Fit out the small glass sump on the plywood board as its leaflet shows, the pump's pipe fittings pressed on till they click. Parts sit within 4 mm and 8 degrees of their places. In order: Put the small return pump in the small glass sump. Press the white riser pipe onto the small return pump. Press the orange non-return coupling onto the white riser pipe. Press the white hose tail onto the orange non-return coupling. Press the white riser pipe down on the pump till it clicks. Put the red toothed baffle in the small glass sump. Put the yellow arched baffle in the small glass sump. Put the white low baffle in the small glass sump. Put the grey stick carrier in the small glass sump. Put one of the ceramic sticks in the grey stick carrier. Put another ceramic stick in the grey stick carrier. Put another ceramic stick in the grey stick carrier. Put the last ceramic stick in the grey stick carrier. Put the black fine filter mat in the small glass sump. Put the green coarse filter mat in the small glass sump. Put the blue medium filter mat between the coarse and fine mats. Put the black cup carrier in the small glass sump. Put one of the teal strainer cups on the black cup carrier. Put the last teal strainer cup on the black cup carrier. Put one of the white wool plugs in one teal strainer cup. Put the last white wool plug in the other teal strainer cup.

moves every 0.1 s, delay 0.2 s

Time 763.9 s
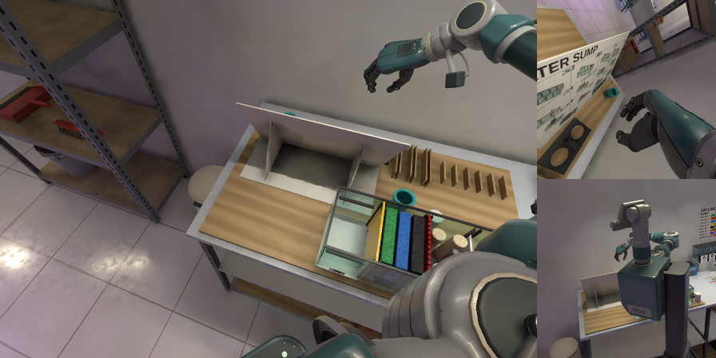C554 R577607398509593536403499526026t515526624i524567625m506567626r490540566l479539560e609554297 E472554

R516545513506501498500e490504517
R509550506505501499500e490508516
R505551502504501499500e488510515
R502552499504501498500
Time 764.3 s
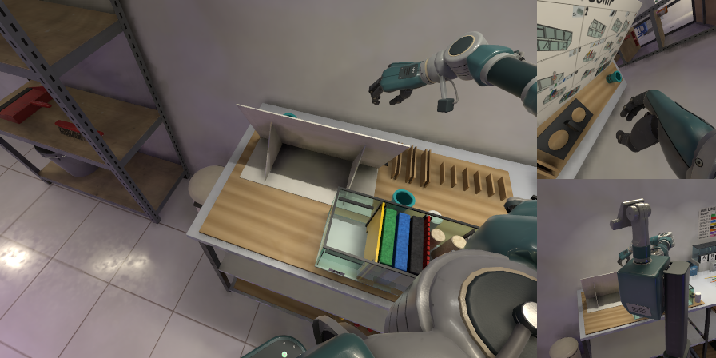C554 R585624405511590542404500527026t515526624i524567625m506567626r490540566l479539560e605556302 E472554

R499551498504501498500
R498547497504501499500
R498541498
R499533497502500499500
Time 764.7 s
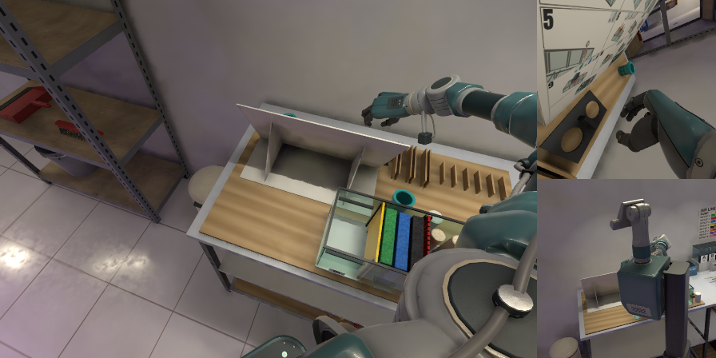C554 R586648406514587547404500529026t515526624i524567625m506567626r490540566l479539560e600563308 E472554

R499526497
R500516497
R499510498
hold
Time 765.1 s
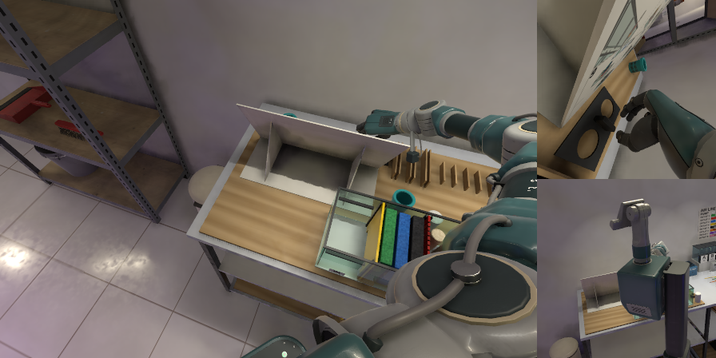C554 R586660405514586548404500529026t515526624i524567625m506567626r490540566l479539560e597573309 E472554

R498501498
Re499508498
R500499498
R500500498
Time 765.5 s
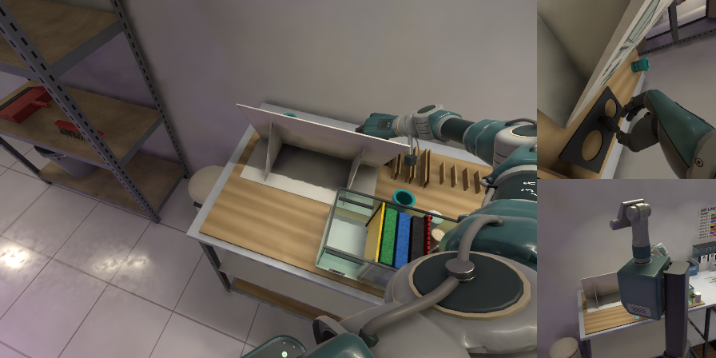C554 R586661405514586549404500529026t515526624i524567625m506567626r490540566l479539560e596575309 E472554

hold
hold
hold
hold
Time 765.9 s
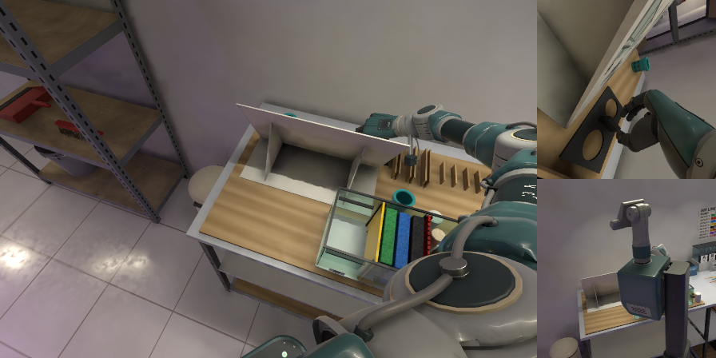C554 R586661405514586548404500529026t515526624i524567625m506567626r490540566l479539560e596575308 E472554

hold
R499498498
hold
R500498498
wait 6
R499504498
R500511498500499500500
R500514498e489521503
R499514498e489522501
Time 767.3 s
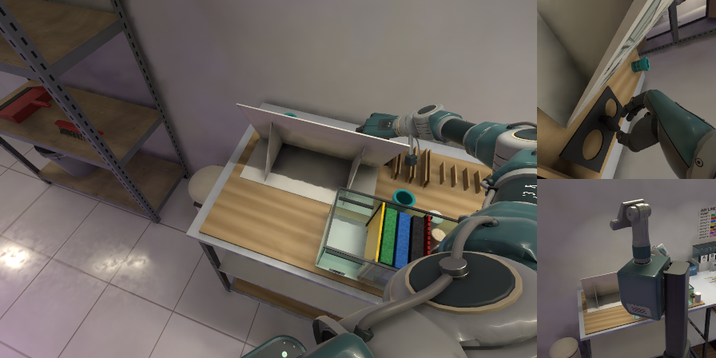C554 R586662405514586548404500528026t515526624i524567625m506567626r490540566l479539560e595577309 E472554

R500511498
R499506498
R499502498
hold
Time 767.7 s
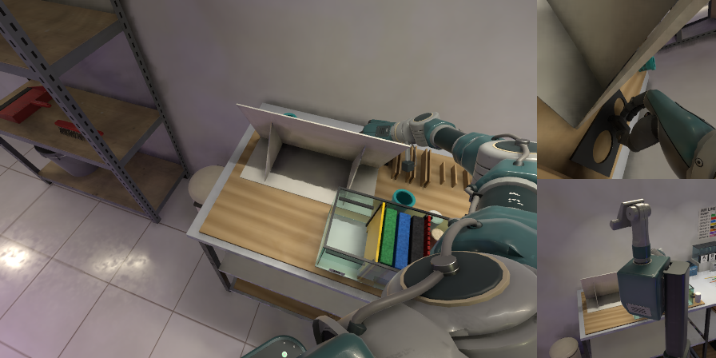C554 R586668405514586548404500528026t515526624i524567625m506567626r490540566l479539560e593583309 E472554

hold
Rt500502500i500498500m500496499
Rt500504500i500495500m500494499
hold
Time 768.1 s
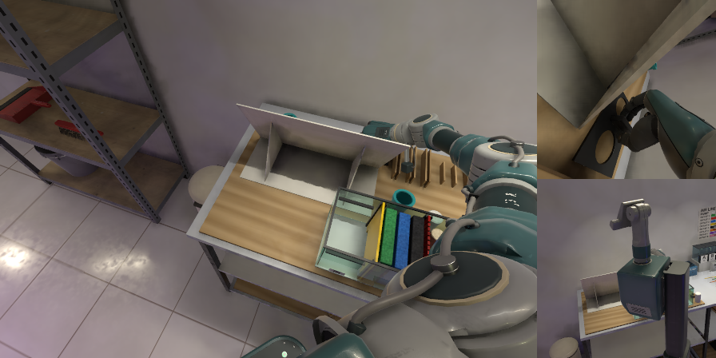C554 R587669405514586548404500528025t515527624i524566625m506566626r490540566l479539560e592583309 E472554

Rt500504500i500495500m500496500
Rt500503500i500495500m500496500
Rt500503500i500495500m500496500
Rt499503500i500495500m500496500
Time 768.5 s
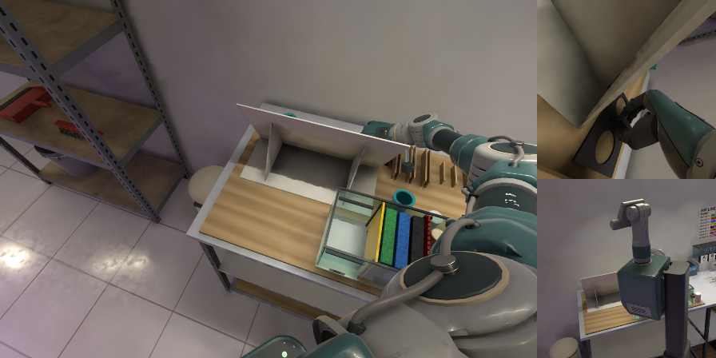C554 R586669405514586548404500528014t516532624i524560625m506560625r490540566l479539560e592583309 E472554

Rt499504500i500495500m500496500
Rt500503499i499498499m500499499r500500499
Rt501510497i499496498m500497498r500500497l500500498
Rt502516495i498493497m499494497
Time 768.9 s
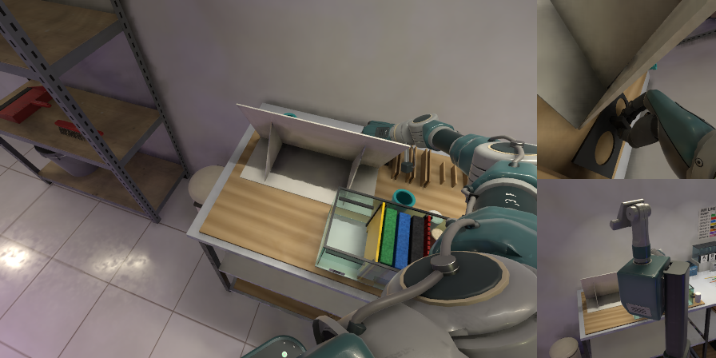C554 R586669405514586548404500528010t515532625i524556626m506557625r490540566l479539560e592583309 E472554

Rt502516494i498492497m499493497r500500497l501500497
Rt502516495i498491497m499492497r500500497
Rr500500497l501501497
Rr500500497
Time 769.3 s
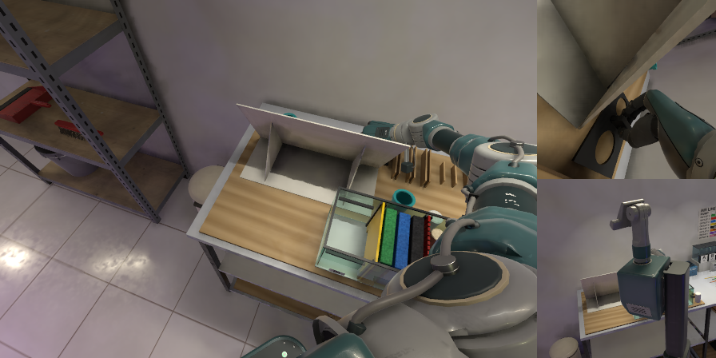C554 R586669405514586548404500528008t515535624i523557625m506557625r490540562l479539557e592583309 E472554

Rr500500497l500500498
Rr500500497l500500498
R499497498
R499492498r499501498l500501498
R499484498
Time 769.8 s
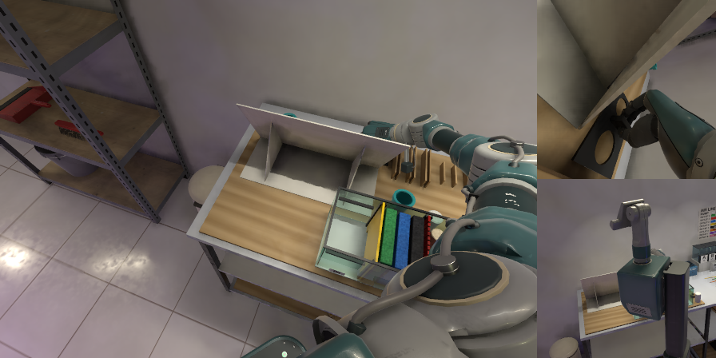C554 R586669405514586548404500528007t515534624i523556626m506556625r491540558l479540553e593583309 E472554

R500474498
R499466498500499500500t501516494r500501499l500501499
R500456498500497500500
R500448498500493500500
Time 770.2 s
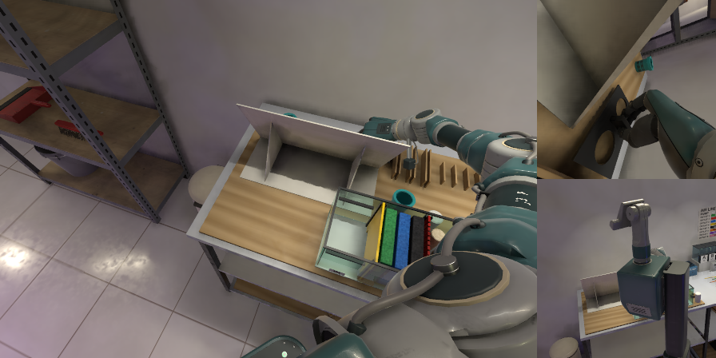C554 R586662405514586548404500528007t515534624i523556626m506556625r490541557l479541552e597576307 E472554

R500444498500490500500r500502499
R500444498500489500500
R500445498500488500500
R500445497500486500500
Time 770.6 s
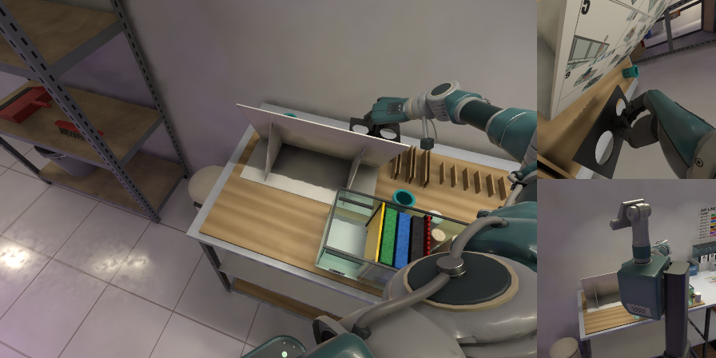C554 R586640405509586550401501517007t515534624i523556626m506556625r490542556l478542551e603565304 E472554

R499446494500485499500
R497447489500485499500
R493450481500485499500
R491454473500484499500
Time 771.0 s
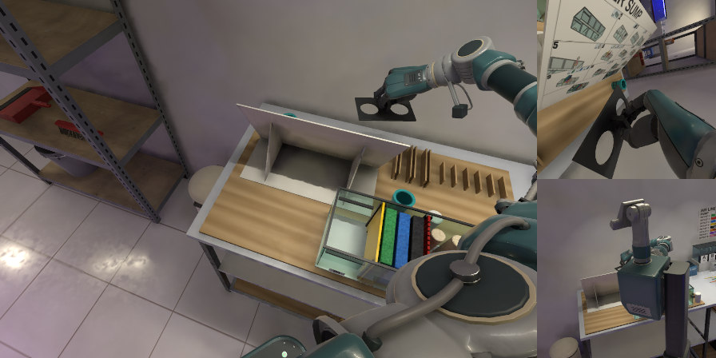C554 R586618404500586551400502497007t515534624i523556626m506556625r490543556l478542551e604560303 E472554

R488461465500483499500
R485469458500482500500
R482477454500482500500
R481484451500483500500
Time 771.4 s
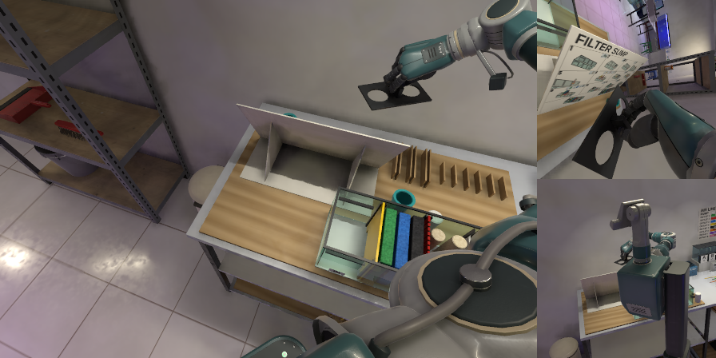C554 R582600392490586550404504474007t515534624i523556626m506556625r490543556l478542551e609552295 E472554

R481490450500482500500e511484474
R481494449500482500500
R480498449500482500500
R480500448500482500500
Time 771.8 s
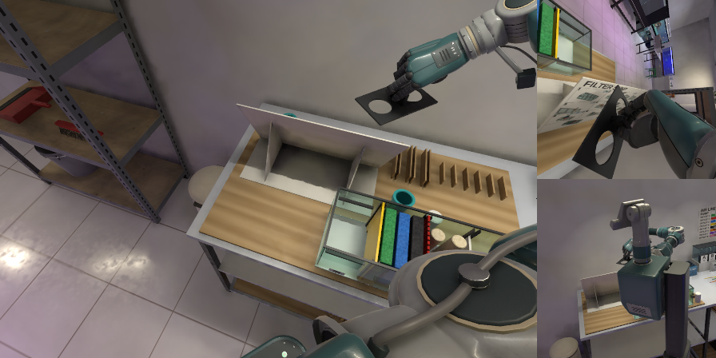C554 R574594372478586546413505450007t515534624i523556626m506556625r490543556l478542551e615544284 E472554

R480502449500483500500
R480505449500483500500
R479510450500483500500
R480514452500484500500
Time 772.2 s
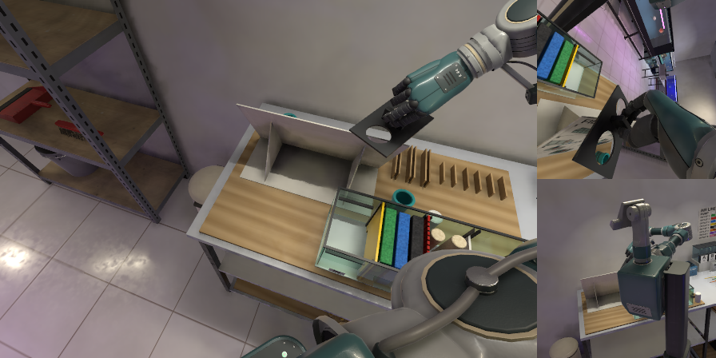C554 R566594351469586540428506431007t515534624i523556626m506556625r490543556l478542551e617538273 E472554

R481521455499485500500
R483528458499486500500
R486537465500486500500
R489542472500487500500
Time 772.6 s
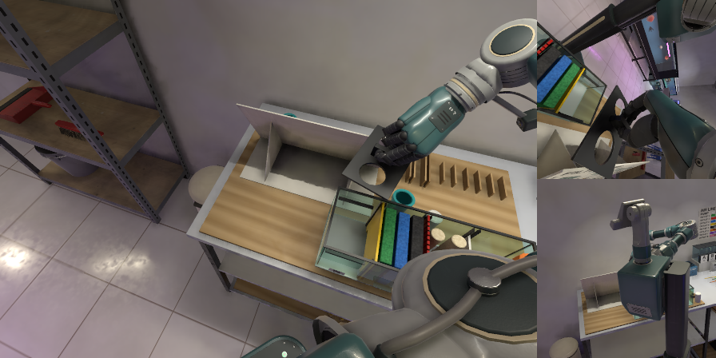C554 R558602332461586532446507416007t515534624i523556626m506556625r490543556l478542551e618536268 E472554

R492542482500489500500
R495538489500491500500
R497532494500494500500
R498526497500496499500
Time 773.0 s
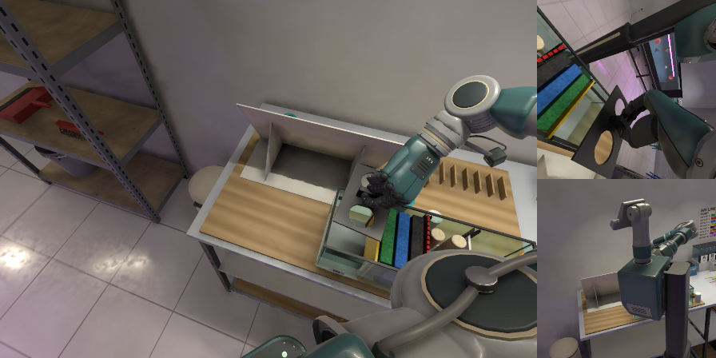C554 R554619322456586525461507408007t515534624i523556626m506556625r490543556l478542551e617538273 E472554

R499517499
R499510499
R500504498
R499502499
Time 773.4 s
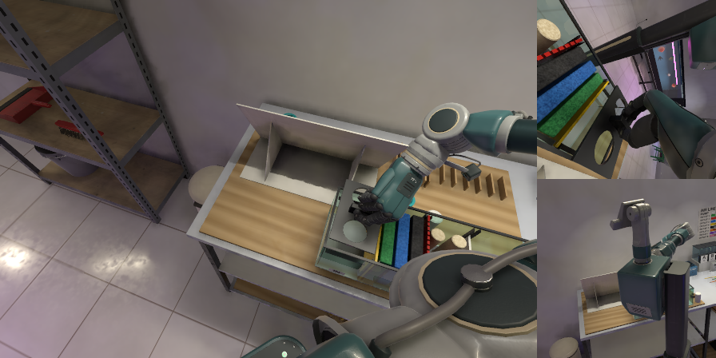C554 R554629321455586523466507406007t515534624i523556626m506556625r490543556l478542551e617541277 E472554

R499500500501500500500
hold
hold
hold
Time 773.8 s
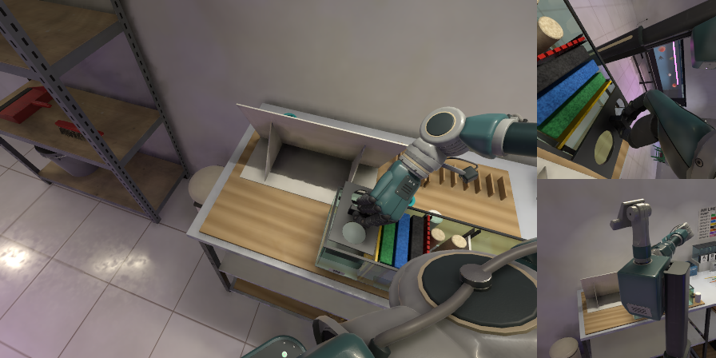C554 R553630321455586523466508406007t515534624i523556626m506556625r490543556l478542551e617541277 E472554

hold
hold
hold
R499500499
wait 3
Rt500515495m500492495
hold
hold
R499501499499499500500
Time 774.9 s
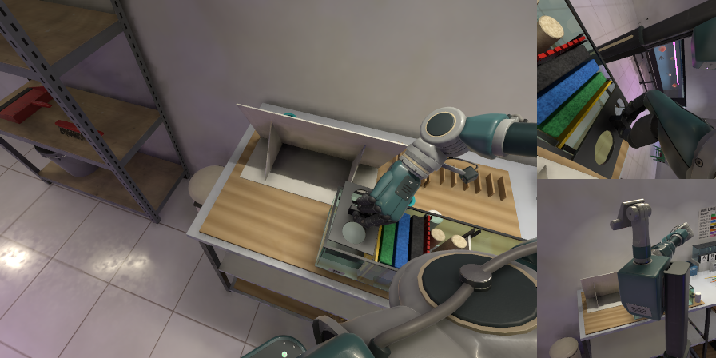C554 R553630321455586523466508406007t515534624i523556626m506556625r490543556l478542551e617541277 E472554

R499503499497497501500
R499504499496497501500
R499505499
R499506499
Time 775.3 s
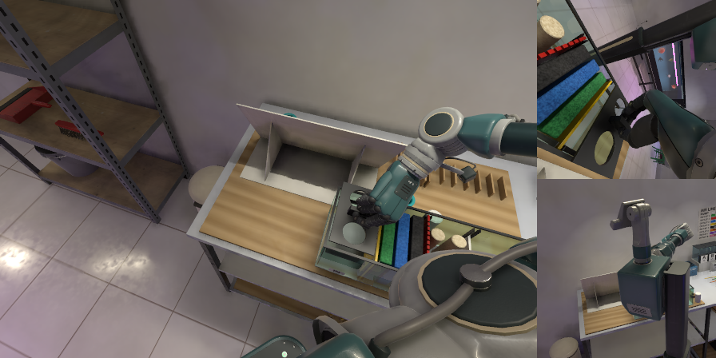C554 R553631321454587520469505405007t515534624i523556625m506556624r490543556l478542551e616543280 E472554

R499505498
R498503496
R498502495
R499503496
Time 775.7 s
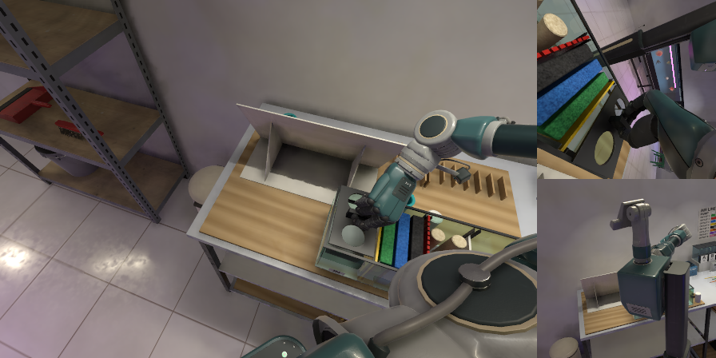C554 R553633320454587518469504405007t515534624i523556625m506556624r490543556l478542551e616543281 E472554

R499504498
R499505499499499501500
R499506500498499501500
R499505500497500501500t501516495m500493497
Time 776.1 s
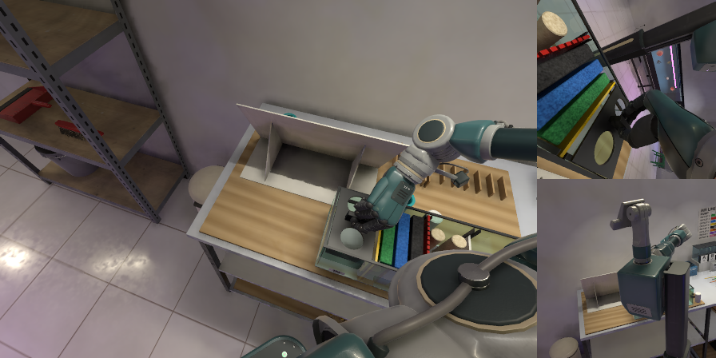C554 R553635319454587518469504405007t515534624i523556625m506556624r490543556l478542551e616544282 E472554

R500503500
hold
hold
hold
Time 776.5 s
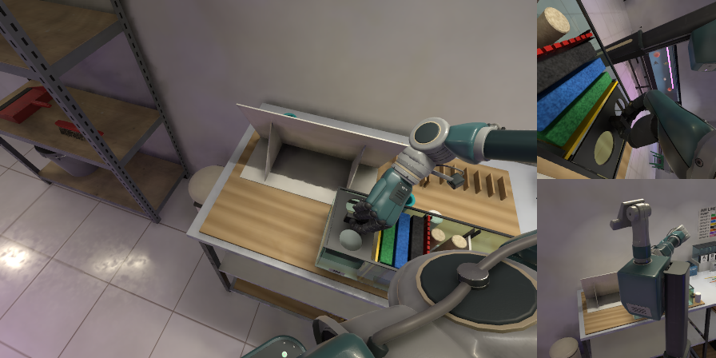C554 R553637320452587515470500405007t515534624i523556626m507557625r490543556l478542551e615545283 E472554

hold
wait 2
R499503499499500499500
R498507499499501499500
R498510500498502499500
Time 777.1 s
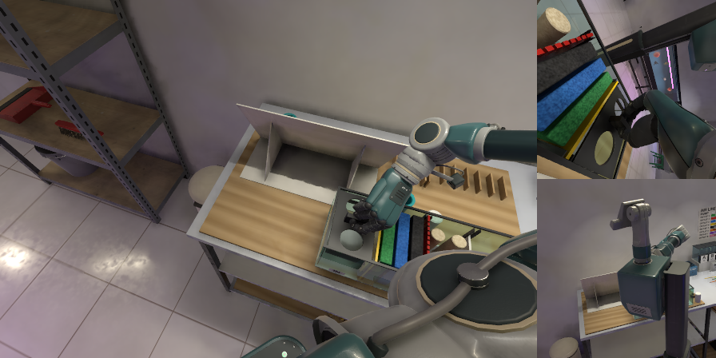C554 R553638320453587515469500405007t515534624i524556626m507557625r490543556l478542551e615546284 E472554

R499510500498502500500
R499508500498501500500
R499505499
hold
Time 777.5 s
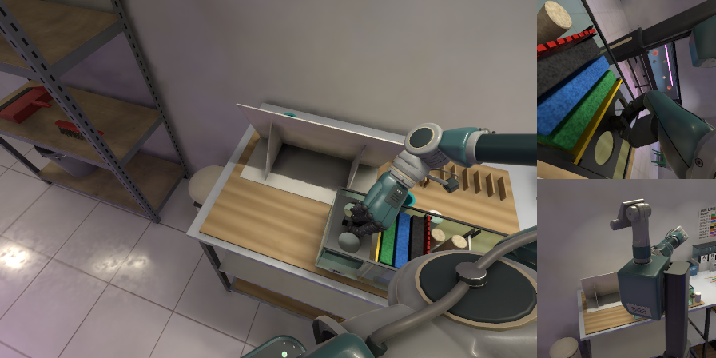C554 R552642320453587513467497406007t515534624i524556626m507557625r490543556l478542551e614548286 E472554

hold
hold
R500498499t502516495
R500497499500501500500
R500497499
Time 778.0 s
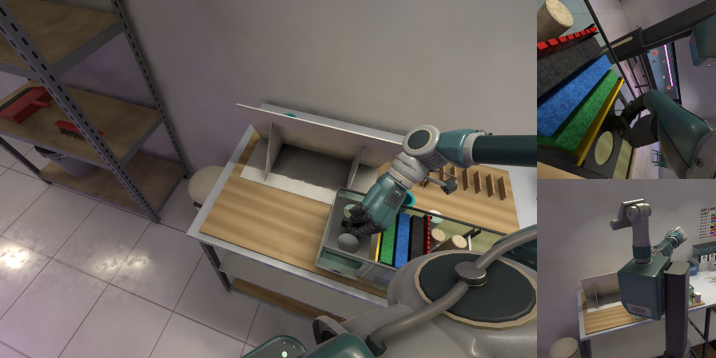C554 R553642320454588513467497406007t515534624i524556626m507557625r490543556l478542551e614548287 E472554

R500498499500502500500
R500500499
R500501499
R500501499
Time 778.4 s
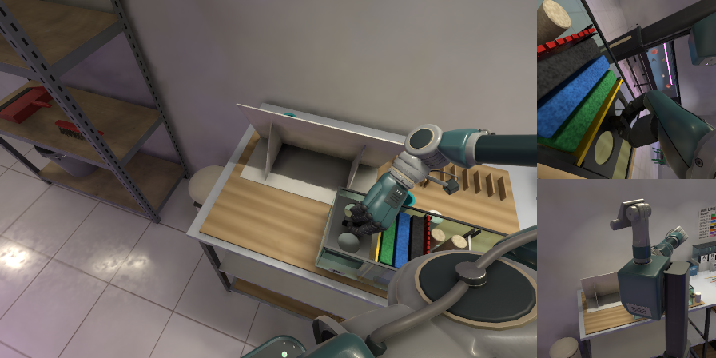C554 R553642320454588514465497406007t515534624i524556626m507557625r490543556l478542551e614547286 E472554

R499501499
R499501499
hold
hold
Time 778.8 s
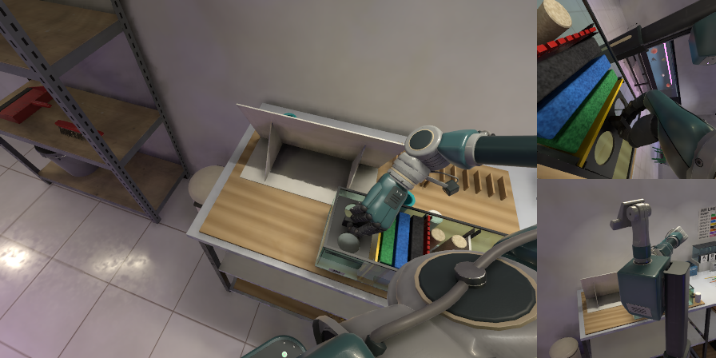C554 R553642320454588514465497406007t515534624i524556626m507557625r490543556l478542551e614548286 E472554

Rt501508497i499495498m499496498
Rt500501500i500500501m500499500
Rt500499500i500501500m500501500
Rt500499500i500502500m500502500
Rt500498499i500502499m500502499
Rt500498500i500503500m500503500
Rt500495500i500507500m500506500r500498504l500499503
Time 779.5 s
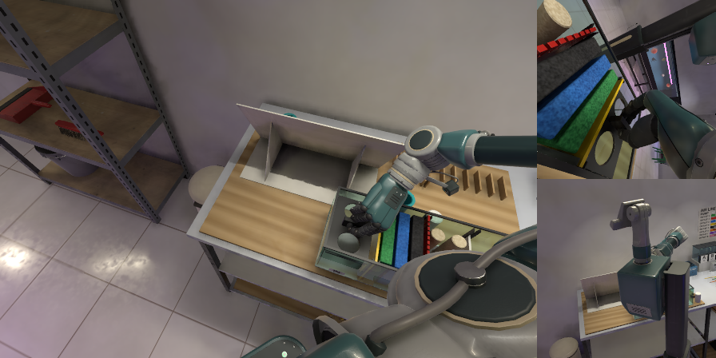C554 R553642320454588514465497406012t515532624i524558626m507559625r490543556l478542551e614548286 E472554

Rt500497501i500506500
Rt500498500r500498507l501498506
hold
Rr500500504l500500503
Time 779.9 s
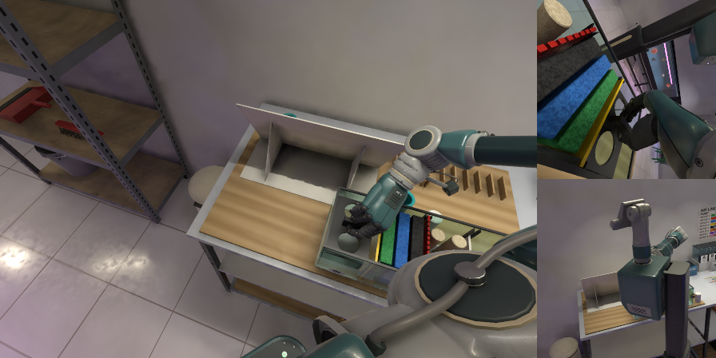C554 R553643320454588514465497406022t515528625i524565626m507565625r490541560l478540555e614548286 E472554

Rr500500502l500500502
Rr500500502
Rr500500502
Rl500500501
R499494499
R499485499
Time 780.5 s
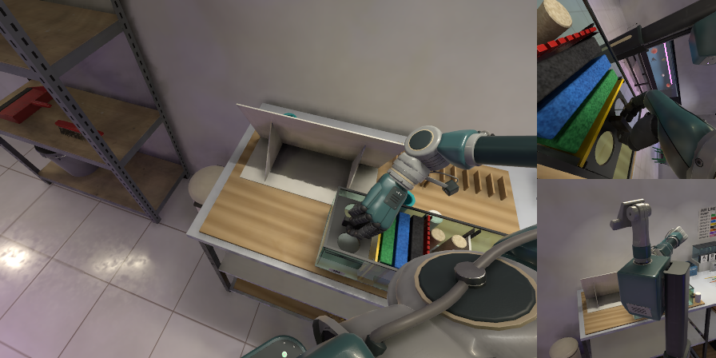C554 R553642320454588514465497406022t515528624i524565626m507565625r490540566l479539559e614548286 E472554

R499473499500503499500
R498462499500507498500
R497456503500512498500t500494500i500506499m500506500
R495453508499515498500t500489500i500511499m500512500
